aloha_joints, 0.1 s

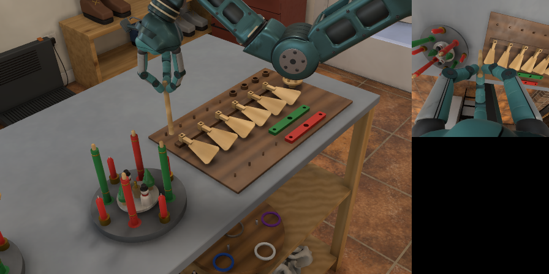R joints -38 43 87 28 -99 145, 465 365 220, 0 0 -100, -8 -100 0, 5, tips 0 -12 152, 9 5 152, -9 5 152. Torso joints 724. Base. Camera -298 685 690, 70 -38 -60, -51 -86 -5
[-0.663, 0.742, 1.523, 0.494, -1.726, 2.532, 0.04, 0.000, -0.012, 0.152, 0.009, 0.005, 0.152, -0.009, 0.005, 0.152, 0.724, 0.000, 0.000, 0.000]

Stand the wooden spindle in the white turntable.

[-0.769, 0.772, 1.487, 0.445, -1.688, 2.602, 0.09, 0.000, 0.008, 0.140, -0.016, -0.009, 0.133, 0.017, -0.010, 0.133, 0.725, 0.000, 0.000, 0.000]
